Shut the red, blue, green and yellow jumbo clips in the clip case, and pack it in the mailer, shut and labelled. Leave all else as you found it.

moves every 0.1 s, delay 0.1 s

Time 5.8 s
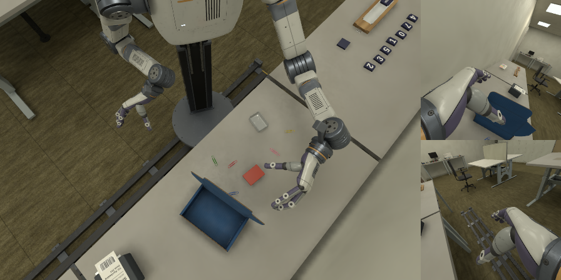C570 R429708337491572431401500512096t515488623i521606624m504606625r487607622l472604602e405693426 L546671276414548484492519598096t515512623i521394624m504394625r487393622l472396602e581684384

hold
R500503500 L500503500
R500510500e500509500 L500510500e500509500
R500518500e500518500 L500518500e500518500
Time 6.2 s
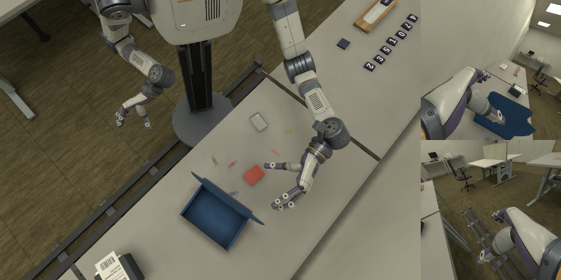C570 R429710337491572431401500512096t515488623i521606624m504606625r487607622l472604602e405694426 L546673276414548484492519598096t515512623i521394624m504394625r487393622l472396602e581685384

R500525500e500524500 L500525500e500524500
R500526499e500523501 L500526499e499524501
R500525500e500522501 L500526500e499523501
R500520500e500522500 L500521500e500522500
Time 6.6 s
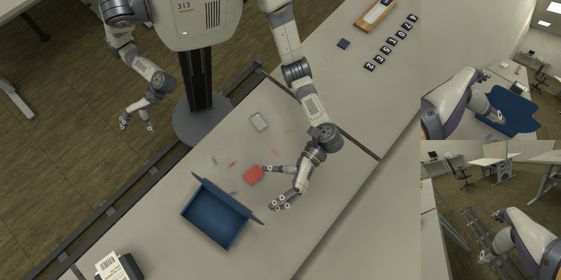C570 R429719337491572431401500512096t515488623i521606624m504606625r487607622l472604602e405701427 L545682276414548484492519598096t515512623i521394624m504394625r487393622l472396602e581692384

R500512500e500519498 L500511500e502517498
R500504500 L500503500
hold
hold
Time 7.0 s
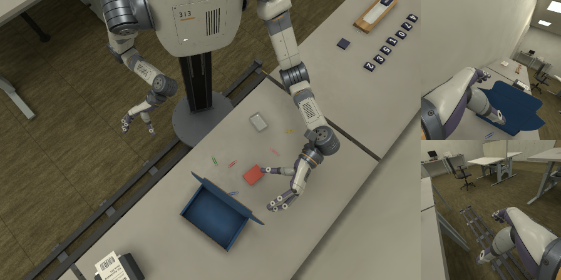C570 R429723337491572431401500512096t515488623i521606624m504606625r487607622l472604602e405708426 L545686276414548484492519598096t515512623i521394624m504394625r487393622l472396602e581699384

hold
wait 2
Li499500500m500508500r500503501
Li497500500m500530494r500525500l501510505
Li495500500m501552474r501555484l504540505
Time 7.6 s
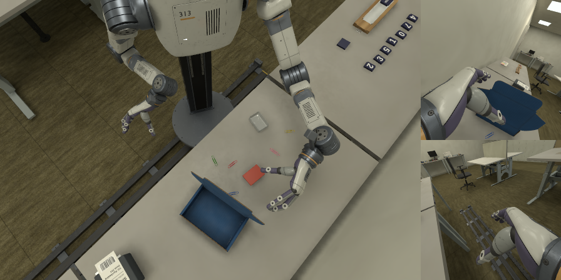C570 R429723337491572431401500512096t515488623i521606624m504606625r487607622l472604602e405708426 L545686276414548484492519598096t515512623i520394624m504400625r487396622l472396602e581699384

Li495500500m502550454r502557458l507562483
Lm502528458r502535448l506550456
Lm501508477r501511467l503522457
Lm500501493r501502489l500501478
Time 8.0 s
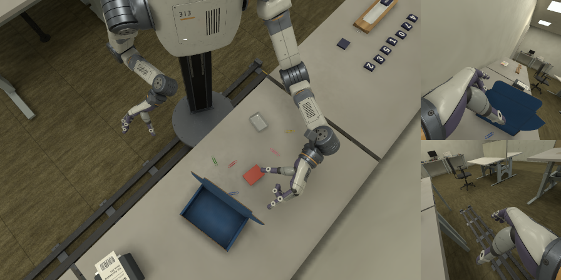C570 R429723337491572431401500512096t515488623i521606624m504606625r487607622l472604602e405708426 L545686276414548484492519598072t515512623i515395624m506455582r489459582l478460585e581699384

Lm500500498r500500498l500499494
L500501500t500497501i500506502r500500496l500499496
L498506505502498497500t500488501i500517498
L495513511504495494500t500489501i500516498
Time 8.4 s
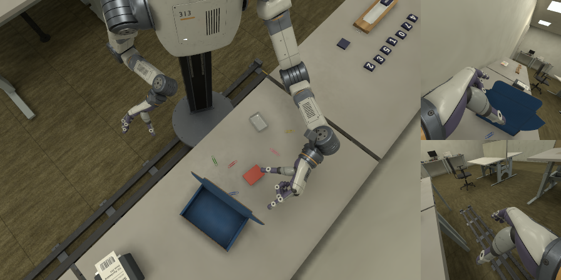C570 R429723337491572431401500512096t515488623i521606624m504606625r487607622l472604602e405708426 L545686276414548484492519598071t515512623i515396624m506456574r490460569l479461562e581699384

L491522518506492491500t500489500i500511493
L489528522507489488500t500491495i501512484
L487531525508488486500t500489488i501511486
L487531525508488486500t500488483i501509491
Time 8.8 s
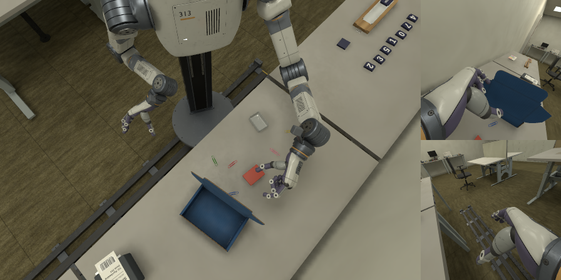C570 R429723337491572431401500512096t515488623i521606624m504606625r487607622l472604602e405708426 L543695282422559480484513598044t515496624i515418616m506456574r490460566l478461560e583703391

L487531524509489487500t500489487i501509498
L487532524509489487500t501488493i501512500
L486532524509488486500t501490498i501511500
L487532524508488486500t502490499i501505500
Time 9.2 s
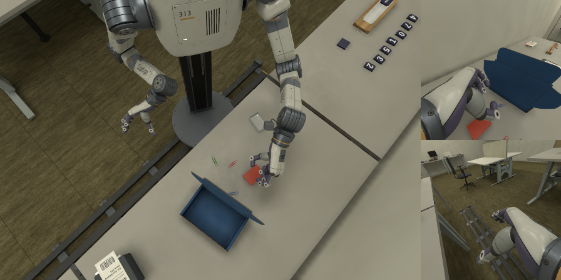C570 R429723337491572431401500512096t515488623i521606624m504606625r487607622l472604602e405708426 L538708292438575476470505595022t516481607i517432608m506456574r490460566l478461560e579708400

L487531523508488486500t501493500i500504500
L487532523509488486500t500494500i500502500
L487532523509488486500t500503500i501504499
L487532523509489486500t500503500i500501500e481508508
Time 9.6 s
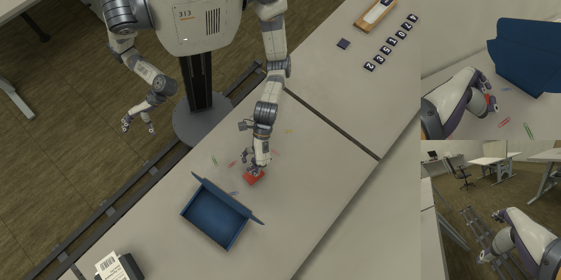C570 R429723337491572431401500512096t515488623i521606624m504606625r487607622l472604602e405708426 L533721302458588477454501589008t517470607i518438608m506456574r490460566l478461560e571713406

L487532524509489486500t500498500e488504503
L487532523509488486500e493501498
L489528519507490488500e497499494
L491521514505493490500t500499500e496500494
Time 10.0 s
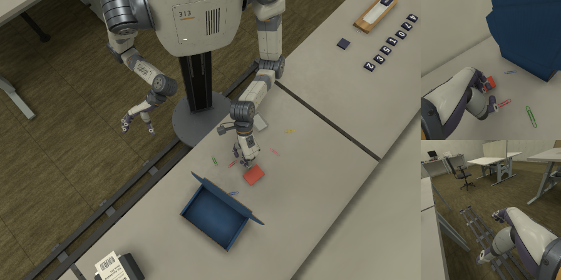C570 R429723337491572431401500512096t515488623i521606624m504606625r487607622l472604602e405708426 L528736313481597484439501579006t517469607i518439608m506456574r490460566l478461560e565715407

L496511508503496494500t500499500
hold
L500501501
hold
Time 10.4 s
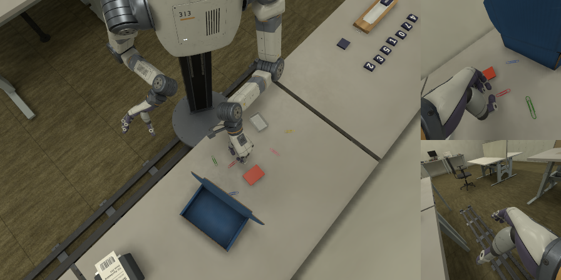C570 R429723337491572431401500512096t515488623i521606624m504606625r487607622l472604602e405708426 L527740315489598487435503576005t517468607i518439608m506456574r490460566l478461560e563715406

hold
L495520491
L492537484500501500500
L493538486
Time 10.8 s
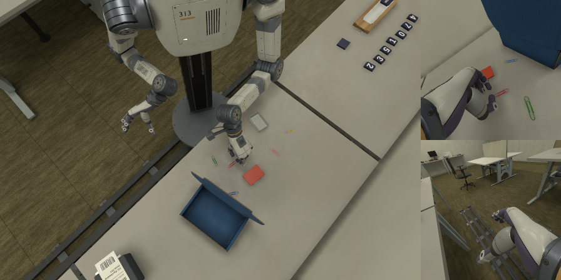C570 R429723337491572431401500512096t515488623i521606624m504606625r487607622l472604602e405708426 L525745314488598487435502576005t517468607i518439608m506456574r490460566l478461560e563716406

L497524493
L499511498
hold
L500503500
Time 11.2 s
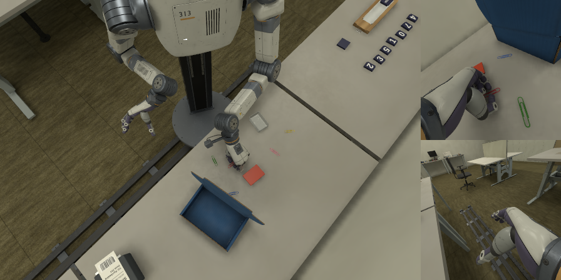C570 R429723337491572431401500512096t515488623i521606624m504606625r487607622l472604602e405708426 L524753311488598487436503577005t517467606i518439608m506456574r490460566l478461560e560716405

L500503500
hold
Lt501496501i501505500
hold
Li500505500
Lt500501501i500501500
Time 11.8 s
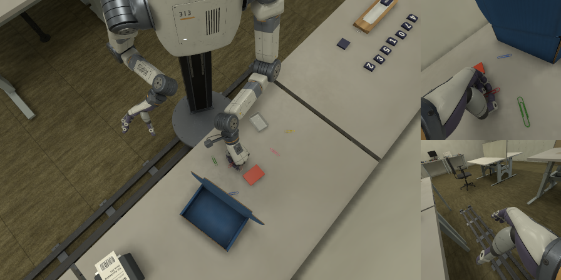C570 R429723337491572431401500512096t515488623i521606624m504606625r487607622l472604602e405708426 L524753311488598487436503577000t518464606i519443608m506456574r490460566l478461560e560716406

Lt500501499i500502498m500500499r500499498l501500499
Lm500500497r500500497l501500497
Lt500499500i500502499m500500497r500500497
Lt500499501m500500497r500500497l500500497
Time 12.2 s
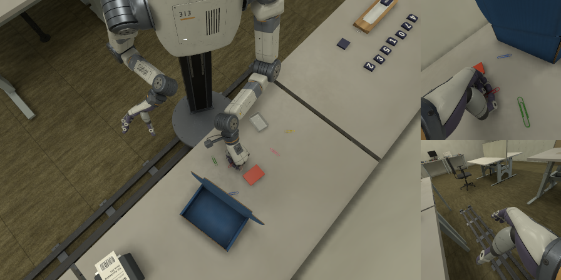C570 R429723337491572431401500512096t515488623i521606624m504606625r487607622l472604602e405708426 L524753311488598487436503576000t518465605i519444607m506456573r490460565l479461558e560716406

hold
hold
L500500500m500500498r500499499l500499499
L500497500
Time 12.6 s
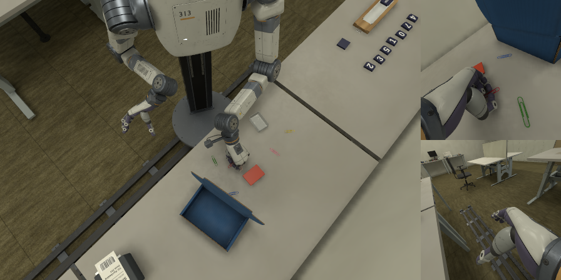C570 R429723337491572431401500512096t515488623i521606624m504606625r487607622l472604602e405708426 L524753311488598487436503576000t518464605i519444607m506456570r490460562l479461556e560716406

L500491500e504498497
L501485501t500498499r500499499
L502479503500502500500i500502500
L504476506501504500500
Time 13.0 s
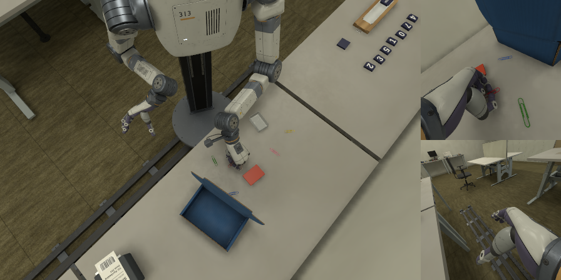C570 R429723337491572431401500512096t515488623i521606624m504606625r487607622l472604602e405708426 L524750311488598487436503577000t518465606i519444607m506456568r490459561l478460555e561715405

L509480512501510500500
L513487518500516500500
L516491522500519500500
L516492523500519500500
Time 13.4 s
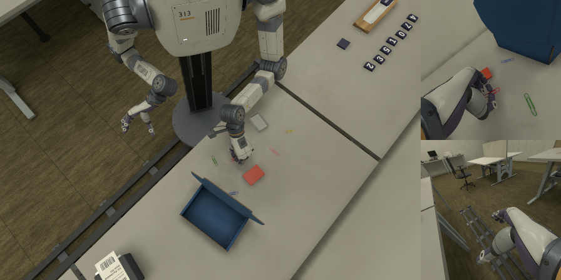C570 R429723337491572431401500512096t515488623i521606624m504606625r487607622l472604602e405708426 L527742315487599489446502584000t518465606i519445608m506456568r490458561l478460555e568714408

L515492522500520501500e543485519
L514493522500520501500e543482518
L515493522500520500500e542479518
L516494523500519500500
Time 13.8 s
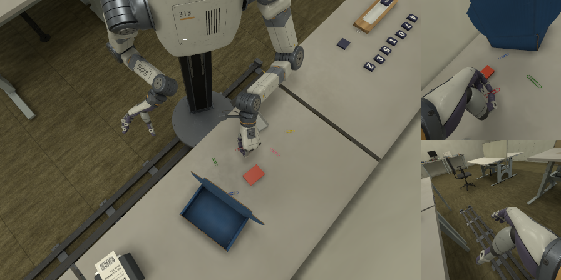C570 R429723337491572431401500512096t515488623i521606624m504606625r487607622l472604602e405708426 L533739325484598493471502596000t518465606i519445608m506456568r490458561l478460555e585709416

L516495523500519500500
L515498523501519500500
L515499522501520500500
L515501522500520501500
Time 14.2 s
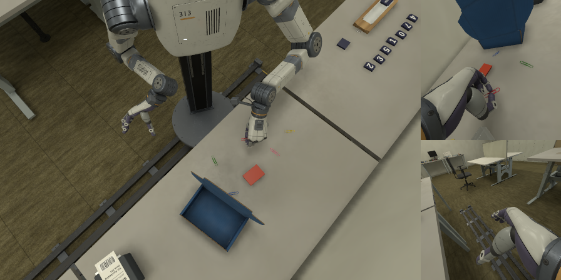C570 R429723337491572431401500512096t515488623i521606624m504606625r487607622l472604602e405708426 L539737334483599497498502600000t518465606i519445608m506456568r490458561l478460555e600699424

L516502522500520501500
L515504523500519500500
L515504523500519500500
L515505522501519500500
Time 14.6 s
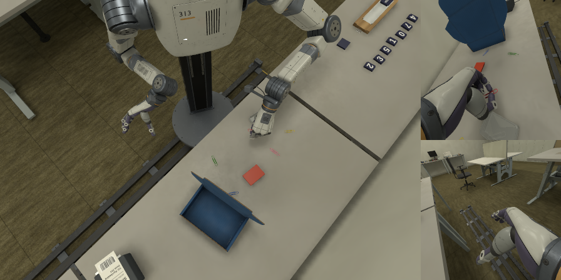C570 R429723337491572431401500512096t515488623i521606624m504606625r487607622l472604602e405708426 L545738344483599502526502597000t518465606i519445608m506456568r490458561l478460555e613685430

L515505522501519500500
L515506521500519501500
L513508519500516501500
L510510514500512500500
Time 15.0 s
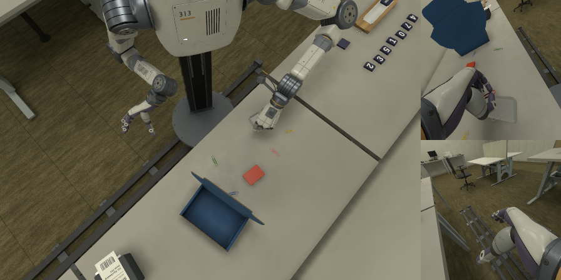C570 R429723337491572431401500512096t515488623i521606624m504606625r487607622l472604602e405708426 L552740354484598507553502585000t518465606i519445608m506456568r490458561l478460555e622670433

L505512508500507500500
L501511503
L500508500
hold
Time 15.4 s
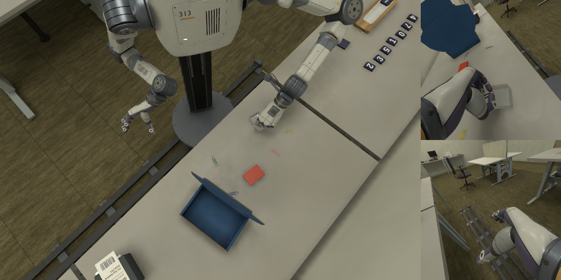C570 R429723337491572431401500512096t515488623i521606624m504606625r487607622l472604602e405708426 L554744357485598508560502580000t518465606i519445608m506456568r490458561l478460555e622669434

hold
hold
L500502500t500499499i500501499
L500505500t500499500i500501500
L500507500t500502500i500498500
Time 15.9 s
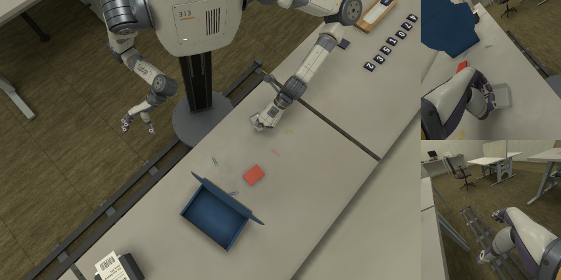C570 R429723337491572431401500512096t515488623i521606624m504606625r487607622l472604602e405708426 L554746357485598508560502580000t518465606i519444608m506456568r490458561l478460555e622670433

L500505500t500505502i499496500
L500500501t500504501
L500494500t500503501
L498487493500498500500t500502500i500497501
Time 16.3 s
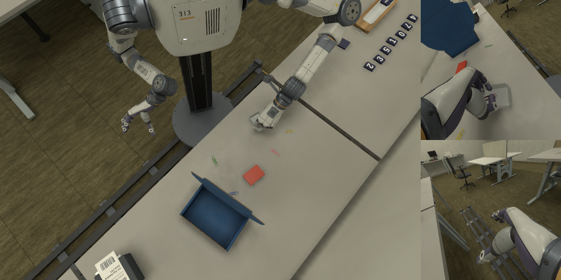C570 R429723337491572431401500512096t515488623i521606624m504606625r487607622l472604602e405708426 L554746357485598509560502580004t518468606i518442608m506456568r490458561l478460555e622671433

L494484483500494500500t500500499i500497500m500500502r500500501l500500501
L488488468500489500500t500499500i500498500m500501503r500500502l500501502
L483495455500485500500m500500504l501501503
L481499448500483500500m500500504r500500502l501501503
